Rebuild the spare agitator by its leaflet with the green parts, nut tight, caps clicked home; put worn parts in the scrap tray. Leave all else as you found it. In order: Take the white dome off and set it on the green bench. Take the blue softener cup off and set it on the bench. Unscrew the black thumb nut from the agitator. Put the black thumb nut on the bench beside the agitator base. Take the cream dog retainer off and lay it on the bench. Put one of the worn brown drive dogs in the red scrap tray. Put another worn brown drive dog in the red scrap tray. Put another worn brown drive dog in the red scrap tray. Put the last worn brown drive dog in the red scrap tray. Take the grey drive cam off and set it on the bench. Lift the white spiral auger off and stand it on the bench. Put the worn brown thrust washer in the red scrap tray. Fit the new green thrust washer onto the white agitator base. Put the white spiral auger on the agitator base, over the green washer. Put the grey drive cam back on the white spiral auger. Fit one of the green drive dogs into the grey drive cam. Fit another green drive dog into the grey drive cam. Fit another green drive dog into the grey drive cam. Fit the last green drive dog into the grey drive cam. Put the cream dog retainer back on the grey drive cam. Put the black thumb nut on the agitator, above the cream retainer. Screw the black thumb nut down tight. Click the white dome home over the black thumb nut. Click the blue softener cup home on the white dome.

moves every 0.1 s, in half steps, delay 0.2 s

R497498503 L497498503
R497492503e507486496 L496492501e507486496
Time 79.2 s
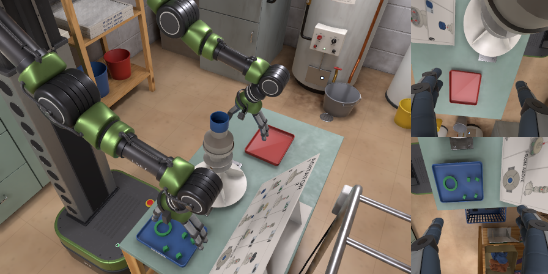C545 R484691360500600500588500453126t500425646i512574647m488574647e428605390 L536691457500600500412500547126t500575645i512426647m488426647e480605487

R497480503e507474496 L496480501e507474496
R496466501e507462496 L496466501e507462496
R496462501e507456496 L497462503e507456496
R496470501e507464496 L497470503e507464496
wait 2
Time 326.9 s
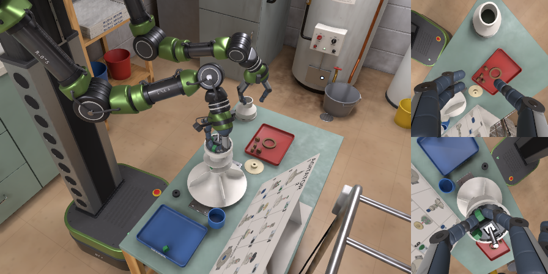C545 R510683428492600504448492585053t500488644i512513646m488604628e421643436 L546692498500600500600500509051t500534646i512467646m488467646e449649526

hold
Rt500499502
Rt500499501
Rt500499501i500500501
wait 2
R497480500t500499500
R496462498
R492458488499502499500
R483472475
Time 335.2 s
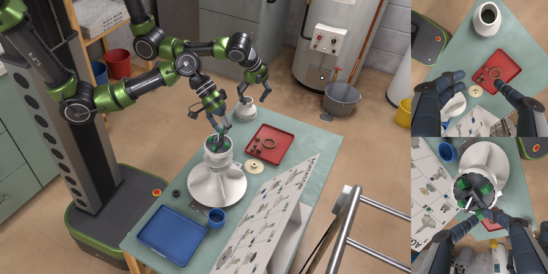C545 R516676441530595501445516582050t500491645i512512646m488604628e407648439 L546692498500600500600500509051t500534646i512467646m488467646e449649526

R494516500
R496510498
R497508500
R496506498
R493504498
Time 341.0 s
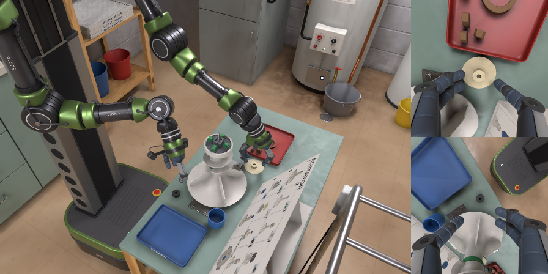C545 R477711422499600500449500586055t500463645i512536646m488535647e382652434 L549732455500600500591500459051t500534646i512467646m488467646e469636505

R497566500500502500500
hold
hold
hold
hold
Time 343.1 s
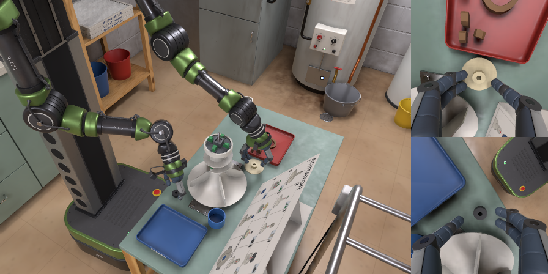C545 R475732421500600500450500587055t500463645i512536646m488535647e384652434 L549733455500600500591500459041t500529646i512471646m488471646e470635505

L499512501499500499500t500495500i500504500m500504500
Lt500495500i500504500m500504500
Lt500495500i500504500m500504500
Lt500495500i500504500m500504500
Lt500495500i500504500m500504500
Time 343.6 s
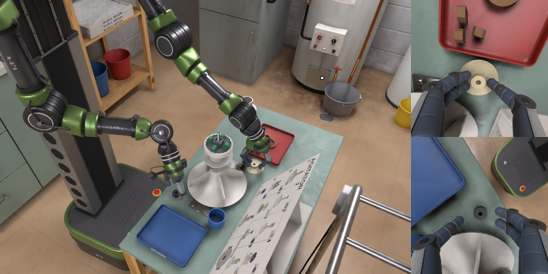C545 R475732421500600500450500587055t500463645i512536646m488535647e384652434 L549737455500600500591500459027t500521646i512477646m488477646e474633503

Lt500495500i500504500m500504500
Lt500499499i500499500m500499500
Lt500492496i500506498m500505498
L497488503t500485493i500512496m500511496
L499464501500498500500t500480490i500517494m500516494
L499432501500492500500t500481491
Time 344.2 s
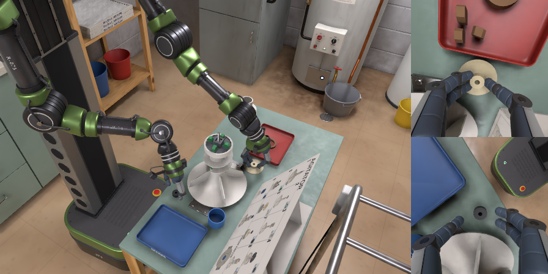C545 R475732421500600500450500587055t500463645i512536646m488535647e384652434 L549737455500600500591500459019t500516645i512481646m488480646e474633503

L497398500499486501500t500482492
L496366501499480501500m500516494
L494342500500476500500t500483493
L489332497501474501500
L481330491501472501500
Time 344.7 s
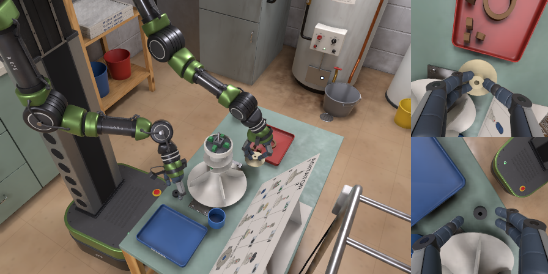C545 R475732421500600500450500587055t500463645i512536646m488535647e384652434 L549723455500600499594500465015t500513644i512482646m488481646e465639508

L467338482501470501500
L449348471501470501500
L430360459500470503500
L409372448500470503500
L394382437501470501500
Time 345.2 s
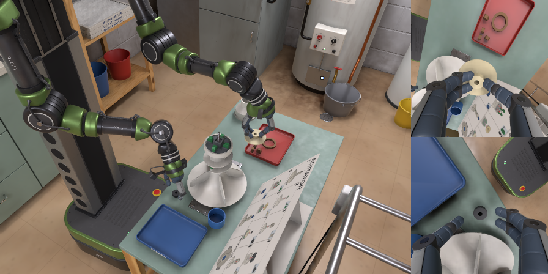C545 R475732421500600500450500587055t500463645i512536646m488535647e384652434 L545691453500600499599500484015t500514644i512482646m488482646e459642509

L381390430501470501500
L377402428501472501500
L383420431500472503500
L408458446500476503500
L442506466501480501500
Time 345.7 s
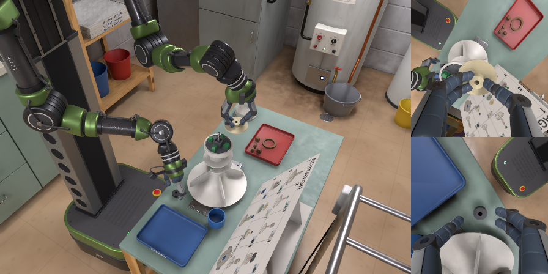C545 R475732421500600500450500587055t500463645i512536646m488535647e384652434 L527669442500600499600500502015t500514644i512482646m488482646e454642502

L472534485501486501500
L490532495
hold
hold
hold
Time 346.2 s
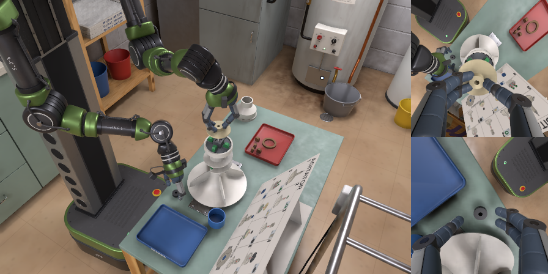C545 R475732421500600500450500587055t500463645i512536646m488535647e384652434 L513666434499600500599501516015t500514644i512482646m488482646e451641498

hold
L500502503
L501506504
L501510504
L500512503
L500514503
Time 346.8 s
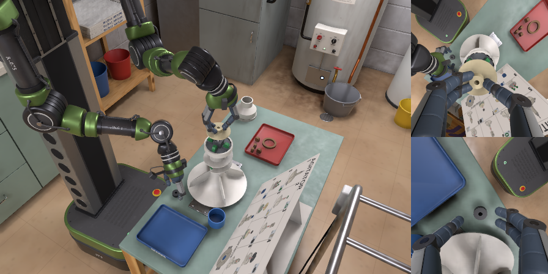C545 R475732421500600500450500587055t500463645i512536646m488535647e384652434 L513667433499600500599501517015t500514644i512482646m488482646e451641498

L499514501
L499510501t500484493i500516493
hold
hold
hold
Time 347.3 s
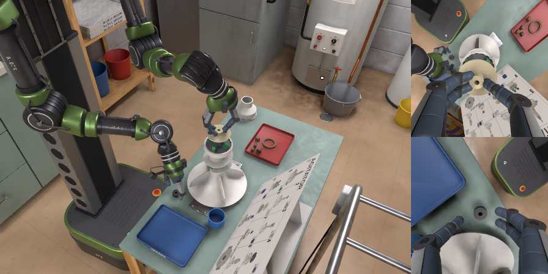C545 R475732421500600500450500587055t500463645i512536646m488535647e384652434 L513670434499600500598501517015t500514644i512482646m488482646e450642499

L499516501
L499534501
L499540501
L499534501
L499520501
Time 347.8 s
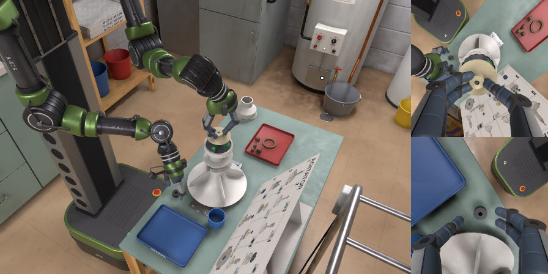C545 R475732421500600500450500587055t500463645i512536646m488535647e384652434 L513673434499600500599501517015t500514644i512482646m488482645e450642499

hold
hold
hold
R499506501t500505500i500495500m500495500
R499512501
R499520501t500505500i500495500m500495500
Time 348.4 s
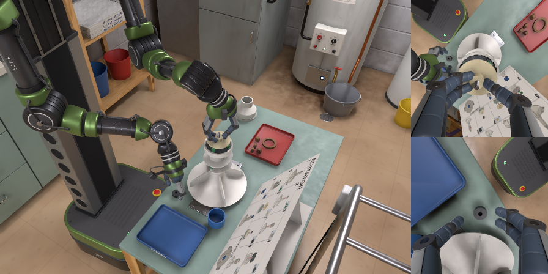C545 R475732421500600500450500587055t500463645i512536646m488535647e384652434 L513677434499600500599501517015t500514644i512483646m488482645e449642500

R499524501t500505500i500495500m500495500
R499526501t500505500i500495500m500495500
R499522501t500505500i500495500m500495500
R499516501t500505500i500495500m500495500
Rt500505500i500495500m500495500
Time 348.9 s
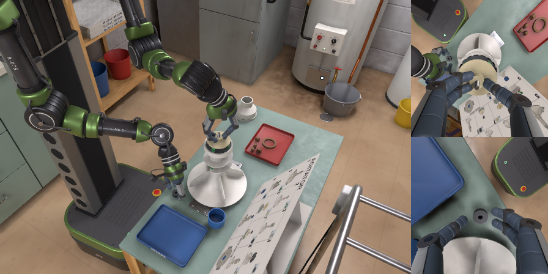C545 R475735421500600500450500587041t500471646i512528646m488528647e385652434 L513677434499600500599501517015t500514644i512483646m488482645e449642500

Rt500505500i500495500m500495500
Rt500505500i500495500m500495500
Rt500505500i500495500m500495500
Rt500505500i500495500m500495500
Rt500505500i500495500m500495500
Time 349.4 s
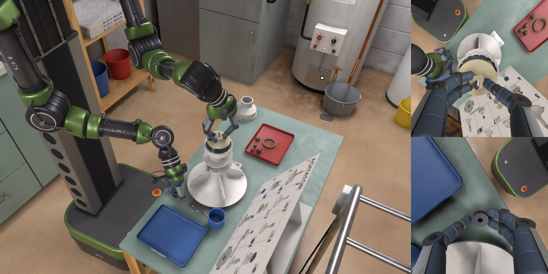C545 R475738421500600500450500587026t500478646i512521646m488521647e386652434 L513677434499600500599501517015t500514644i512483646m488482645e449642500

Rt500506498i500496499m500496499
Rt500518492i500487495m500486495 Lt500492497i500508497m500508497
Rt500529484i500478490m500477490 Lt500499500i500501500m500501500
Rt500531482i500475488m500474487 Lt500501500i500499500m500499500
Ri500474487m500473487 Lt500503500i500497500m500498500
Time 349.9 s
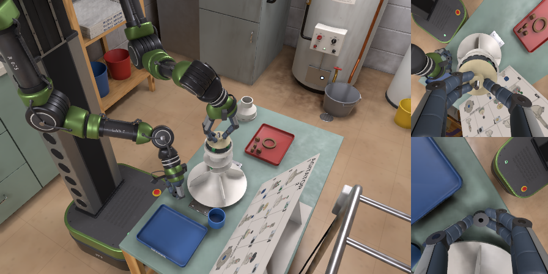C545 R475738421500600500450500587018t500483645i512518647m488518647e386652434 L513677434499600500599501517016t500514644i512482646m488481646e449642500

Rt500528484i500473487 Lt500504500i500496500m500497500
Rt500528485 Lt500511500i500492500m500492500
Lt500523500i500481500m500481500
Lt500534500i500470500m500475501
Lt500535498i500467498m500473500
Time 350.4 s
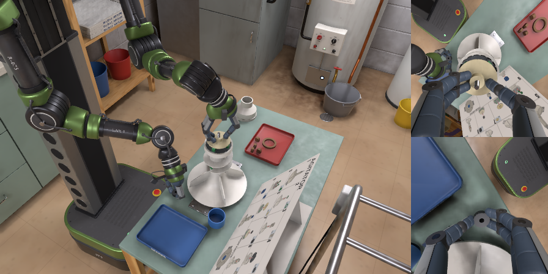C545 R475738421500600500450500587016t500484644i512518646m488518647e386652434 L513677434499600500599501517025t500519644i512478646m488477646e449642500

Lt500519499i500482499m500480499
Lt500501501i500499500m500494499
Lt500493502i500507501m500504500
Lt500493501i500507501
Lm500505501
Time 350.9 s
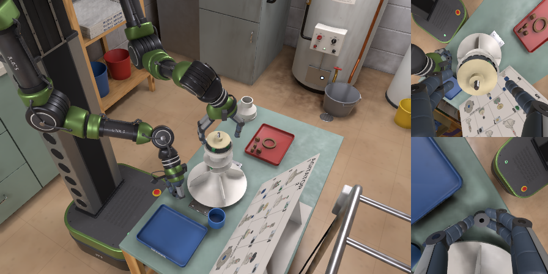C545 R475738421500600500450500587016t500484644i512518646m488518647e386652434 L513677434499600500599501517089t500554645i512447646m488447646e449642500

Lt500498500
Lm500501500
R499488501
R499468501499498499500
R499440501499492499500 L499486501
R499412501500486500500 L497464503
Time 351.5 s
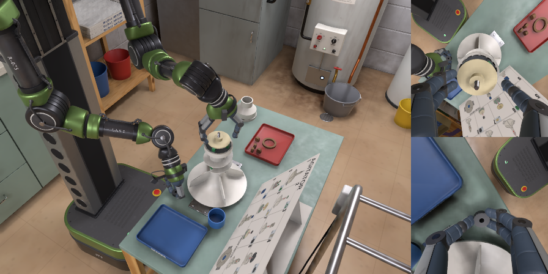C545 R475737421500600500450500587016t500484644i512518646m488518647e385652434 L513677434499600500599501517078t500548645i512452646m488453647e449642500

R499384501501478499500 L500442508500498500500
R497360500500472500500 L505432520500496500500
R501346501500468500500t500527486m500472486 L516454550500494500500
R510342505500466500500 L529496588500492500500
R524346511500466500500 L538536622500490500500
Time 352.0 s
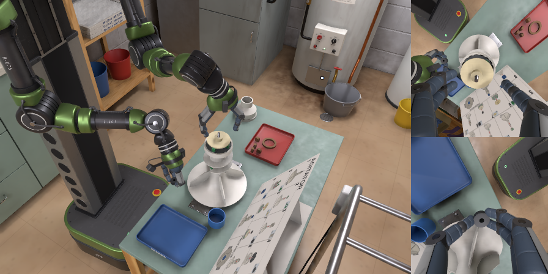C545 R475717421501600500440501580016t500484644i512518646m488518647e379652434 L514669435499600499598501518078t500548645i512452646m488453647e450642500

R539356516500466500500 L546558642500490500500
R558366522500466500500 L548566648501490499500
R577378528499466501500 L547568649501490499500
R595388533499466501500 L548568648501490499500
R613400538501466501500 L547568647501490499500
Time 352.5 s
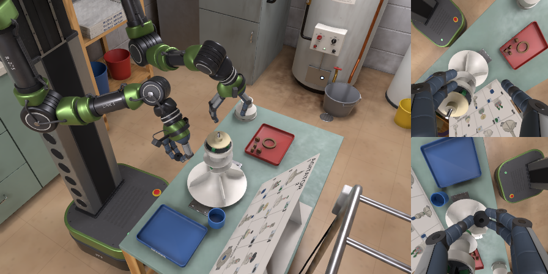C545 R482687424501600500423501563016t500484644i512518646m488518646e382652434 L522677460499600499597501525078t500548645i512452646m488453647e448647512

R621408541501466501500 L547568647501490499500
R623414542500468500500 L546568648501490499500
R603438536500472500500 L546568648501490499500
R571476524501478499500 L546568648500490497500
R538504514501486499500 L546568648500488497500
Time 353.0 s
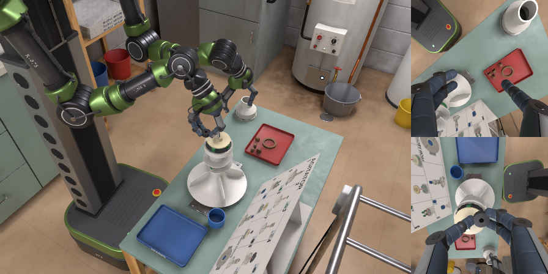C545 R505668431500600500410500544016t500484644i512518646m488518646e408648435 L532691489499600500595501531078t500548645i512452646m488453647e442650525

L544568646500488497500
R503506500 L544566644501490499500
L545562638501490499500
L538560619501492499500
L529558588501492499500
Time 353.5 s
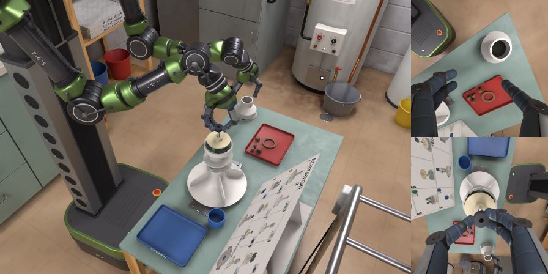C545 R512667434500600500407500536016t500484644i512518646m488518646e416645436 L542705519499600499592501538078t500548645i512453646m488453647e441651531

L517546555
L507526526
hold
hold
L497498500
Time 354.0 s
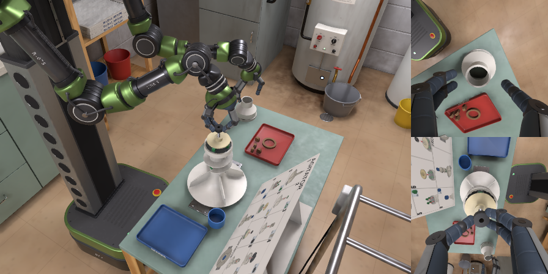C545 R513668434500600500407500536016t500484644i512518646m488518646e416645436 L547714533499600499591501542078t500548645i512453646m488453647e445650533

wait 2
R499502499
R499504499t500527487i500472486m500472486
R499508499
R499510499
R497514500
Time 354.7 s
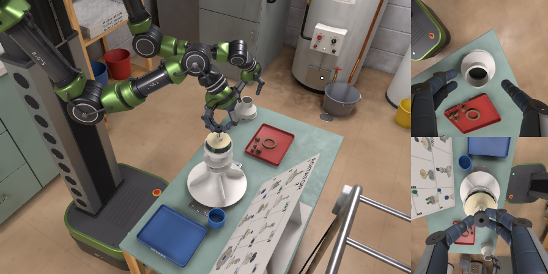C545 R513668433500600500407500536017t500484644i512518646m488517646e416645436 L547715533500600500591500542078t500548645i512453646m488453647e445650533

R497516500
R497516500t500528486i500474488
R497516500
hold
hold
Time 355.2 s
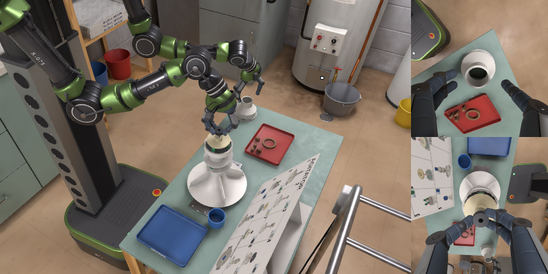C545 R513671433500600500407500536017t500483645i512517646m488517646e415646435 L547715533500600500591500542078t500548645i512453646m488453647e445650533

R499502499
hold
hold
R499500499499516499500
R499500499499532499500
R499500499500544500500
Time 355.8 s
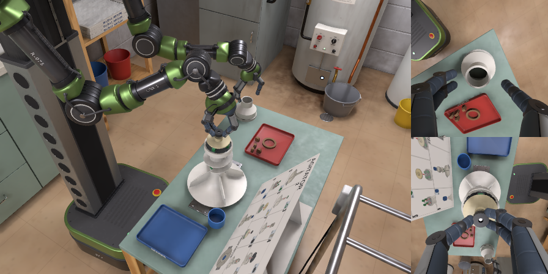C545 R513673433500600500407500536017t500483645i512517646m488517646e415646435 L547714533500600500591500542078t500548645i512453646m488453647e445650533

R499500499500550500500
R497500497500552500500
R496500498499552499500
R496500498499552499500
R496500498500552500500
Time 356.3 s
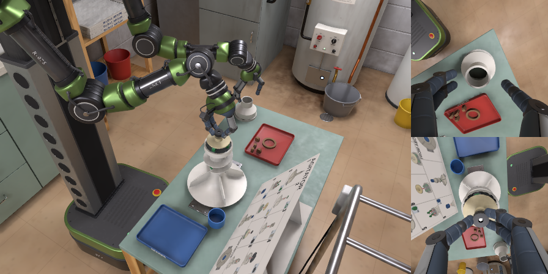C545 R513673433500600500418500557017t500483645i512517646m488517646e417645437 L547715533500600500591500542078t500548645i512453646m488453647e445650533

R496500498500552500500
R496500498500552500500
R496500498500552500500
R496500498500552500500
R496500498500552500500
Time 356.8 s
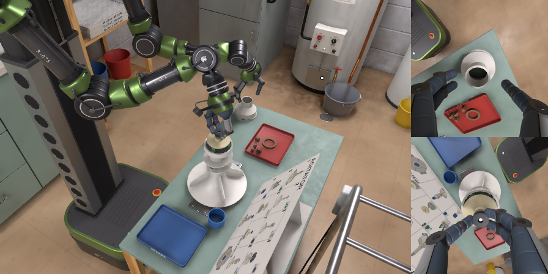C545 R512673433500600500447500584017t500483645i512517646m488517646e421643438 L547715533500600500591500542078t500548645i512453646m488453647e445650533

R496500498500550500500
R496500498499536501500
hold
hold
hold
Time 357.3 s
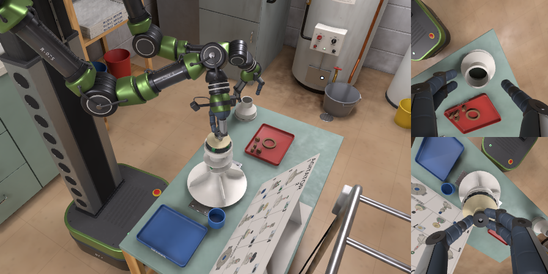C545 R512673433500600500478500598017t500483645i512517646m488517646e426641439 L547715533500600500591500542078t500548645i512453646m488453647e445650533

hold
Rt500522490i500480491m500480491
Rt500508498i500493498m500493498
Rt500499500i500501500m500501500
Rt500498500i500502500m500502500
Rt500497500i500503500m500503500
Rt500497500i500504500m500503500
Rt500488500i500513500m500512500
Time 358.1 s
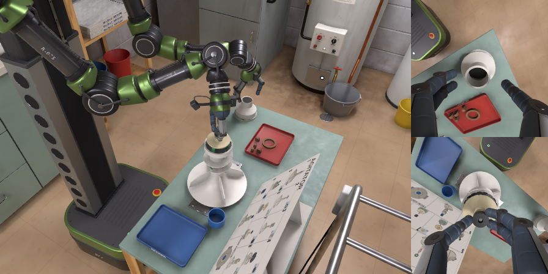C545 R512673433500600500481500598022t500480645i512519646m488519646e426641440 L547715533500600500591500542078t500548645i512453646m488453647e445650533

Rt500481500i500520500m500521500
Rt500480500i500519500m500520500
Ri500513500
hold
hold
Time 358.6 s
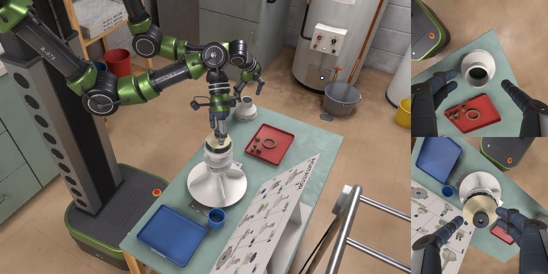C545 R512673433500600500481500598058t500462646i512537646m488537647e426641440 L547715533500600500591500542078t500548645i512453646m488453647e445650533

R497500500501498499500
R495500507500488500500
R491500514500476500500
R486500521500466500500
R485502522500462500500
R485502522500460500500
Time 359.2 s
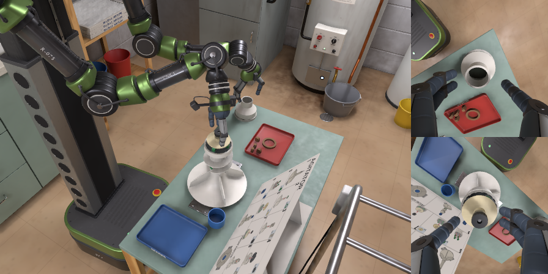C545 R512673434500600500476500597070t500456646i512543646m488543646e425641440 L547715533500600500591500542078t500548645i512453646m488453647e445650533

R482502522501462499500
R467502517501470499500
R451500515
R447500524500488500500
R454500539500492500500
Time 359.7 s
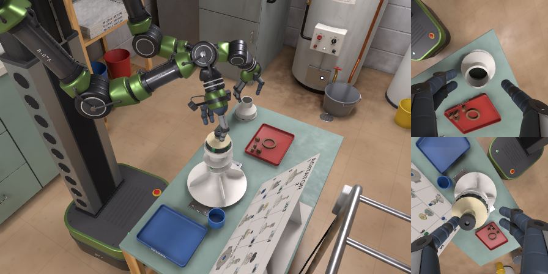C545 R509673438500600500452500588070t500455646i512543646m488543646e419644440 L547715533500600500591500542078t500548645i512453646m488453647e445650533

R479500551500494500500t500506500
R506498557500494500500t500510500
R535498544501492499500t500511500
R551498521500490500500
R549498485500492500500
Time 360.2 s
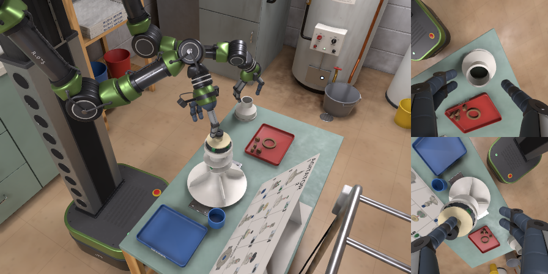C545 R501674444500600500448500585072t500454645i512543646m488543646e413646441 L547714533500600500591500542078t500548645i512453646m488453647e445650533

R532500460500492500500t500497500
R504498448501494499500t500496500
R478498444501494499500t500493500
R454500458500496500500t500492500
R437500476499498501500t500496500
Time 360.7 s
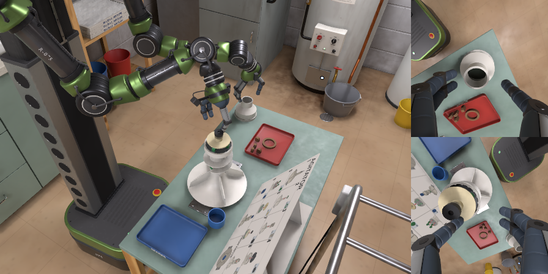C545 R510673445500600500442500581063t500463645i512543646m488543646e419644442 L548715534499600500591501542078t500548645i512453646m488453647e445650533

R439500510500498500500t500503501
R452498533500496500500t500507501
R471500537t500509501
R487500528t500512501
Rt500509500
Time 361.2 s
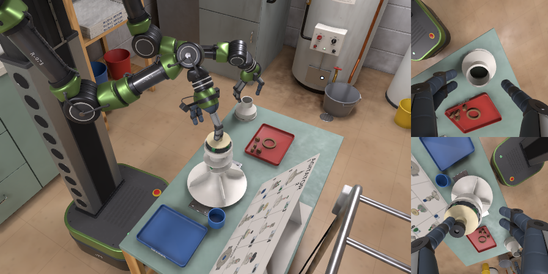C545 R501673440501600500439501580079t500447645i512543646m488543646e411647439 L547714533500600500591500542078t500548645i512453646m488453647e445650533

hold
hold
hold
R509498513500498500500t500498500
R523498525500496500500t500497500
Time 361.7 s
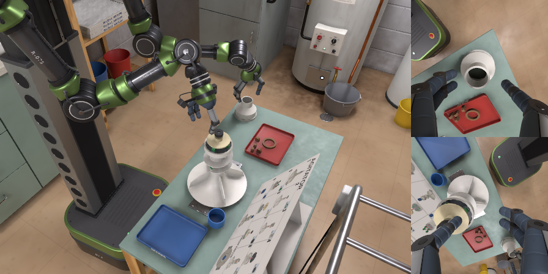C545 R500674444500600500439500579066t500460646i512543646m488543646e410648440 L547715534500600500591500542078t500548645i512453646m488453647e445650533

R540498520500494500500t500496500
R549500504500494500500t500495500
R544500476500492500500t500494500
R527500456t500492500
R500500443500494500500t500491500
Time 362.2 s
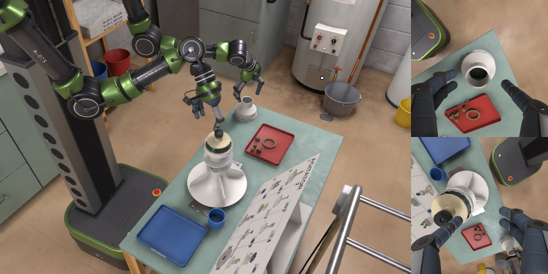C545 R504673447500600500437500578065t500461645i512543646m488543646e414646442 L547714534500600500591500542078t500548645i512453646m488453647e445650533

R474500445500496500500t500490500
R448500461500496500500t500493500
R438500489500496500500
R447500519500496500500t500503500
R464500541500494500500t500506500
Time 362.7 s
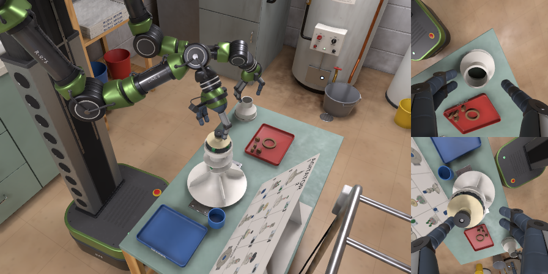C545 R507673439500600500433500574077t500449645i512543646m488543646e413646439 L548715533500600500591500542078t500548645i512453646m488453647e445650533

R495500551500494500500t500510500
R522498551500492500500t500513501
R546498536501490499500t500512501
R560498515501486499500t500505500
R546502479501488501500t500498500
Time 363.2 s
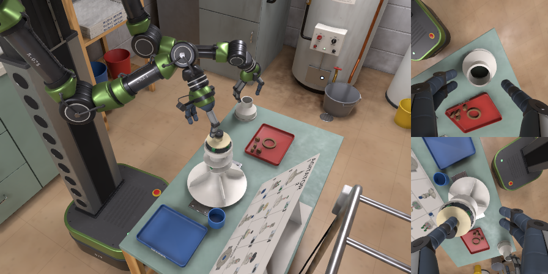C545 R499674442500600499433501574070t500456645i512543646m488543646e409648439 L546714532500600500591500542078t500548645i512453646m488453647e445650533

R523500454500490500500t500494500
R490500444500492500500t500493501
R466498447500494500500t500492501
R442500463499496501500t500494500
R437500493500496500500t500502500
